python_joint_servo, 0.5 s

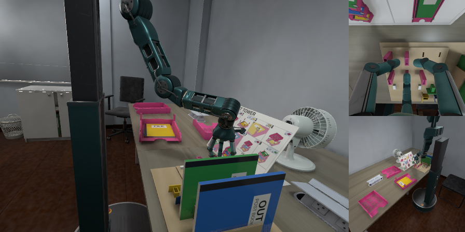R joints 43 23 63 39 -97 77, 426 -226 842, -1 1 -100, -48 -88 -1, 36, tips 0 -27 153, 22 13 152, -23 13 153. Torso joints 789. Base. Camera 29 -840 1211, 27 92 -27, 96 -26 7
arm.servo_j([0.746, 0.409, 1.098, 0.682, -1.685, 1.351])
arm.gripper.move(0.036)
arm.move_thumb(0.000, -0.027, 0.153)
arm.move_index(0.022, 0.013, 0.152)
arm.move_middle(-0.023, 0.013, 0.153)
torso.move(0.789)
base.move(0.000, 0.000, 0.000)

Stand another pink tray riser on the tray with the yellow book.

arm.servo_j([0.742, 0.408, 1.080, 0.678, -1.665, 1.333])
arm.move_thumb(0.000, -0.026, 0.153)
